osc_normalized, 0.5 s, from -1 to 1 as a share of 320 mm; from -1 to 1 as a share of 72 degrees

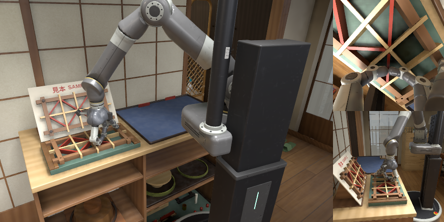R 342 480 846, 2 -1 -100, 84 -54 3, 0, tips 0 -13 158, 30 125 156, 0 10 160, -30 123 158. Base. Camera -650 575 1432, 84 -36 -41, -38 -93 3

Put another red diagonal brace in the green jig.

[0.000, 0.001, 0.001, 0.000, 0.000, 0.000, 0.84, 0.000, -0.024, 0.003, 0.000, 0.001, -0.001, 0.000, 0.027, 0.004, 0.000, 0.000, 0.000, 0.000, 0.000, 0.000]
